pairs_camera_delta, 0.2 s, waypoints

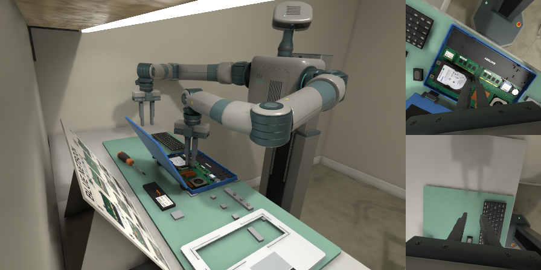R -284 -61 1183, -6 94 34, 84 -14 52, 38. L -50 109 927, -6 94 34, 95 16 -27, 13. Base. Camera 462, 6 -94 -34

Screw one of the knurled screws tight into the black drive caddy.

L: position x=+0 y=+0 z=+0 rotation rx=-1.4 ry=+22.6 rz=+8.1 grip=-13 | base forward=+0 left=+0 turn_left=+0.0
